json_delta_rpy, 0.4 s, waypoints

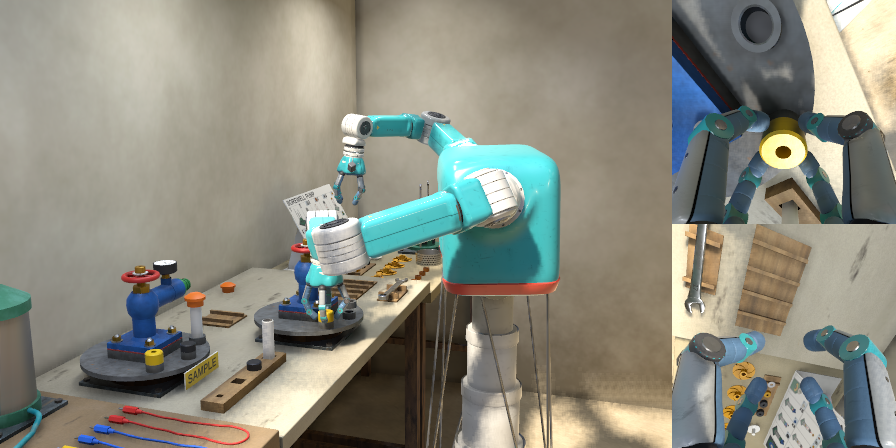R 386 -377 274, 14 0 -99, 75 -66 10, 46, tips 0 -30 123, 30 0 123, 0 30 123, -30 0 123. L 393 114 80, -1 -3 -100, -100 2 1, 36, tips 0 25 122, 25 0 123, 0 -25 123, -25 0 122. Base. Camera 177 1732 605, 11 -98 -19, -99 -11 -2

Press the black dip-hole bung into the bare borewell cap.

{"right": {"position": {"x": -0.4, "y": 0.0, "z": 0.2}, "rotation": {"roll": 0.2, "pitch": 0.9, "yaw": 0.0}, "thumb": {"thumb_x": 0.0, "thumb_y": -0.6, "thumb_z": 0.4}, "index": {"index_x": -0.1, "index_y": 0.0, "index_z": 0.1}, "middle": {"middle_x": 0.0, "middle_y": 0.7, "middle_z": 0.0}, "ring": {"ring_x": -0.3, "ring_y": 0.0, "ring_z": 0.3}}, "left": {"position": {"x": 0.2, "y": 0.0, "z": 0.0}, "rotation": {"roll": -0.1, "pitch": -0.8, "yaw": 0.1}, "grip": 0.42, "thumb": {"thumb_x": 0.0, "thumb_y": 9.1, "thumb_z": 0.7}, "index": {"index_x": 8.2, "index_y": 0.0, "index_z": 0.0}, "middle": {"middle_x": 0.0, "middle_y": -7.7, "middle_z": 0.0}, "ring": {"ring_x": -7.7, "ring_y": 0.0, "ring_z": 0.5}}, "base": {"forward": 0.0, "left": -0.1, "turn_left": 0.1}}
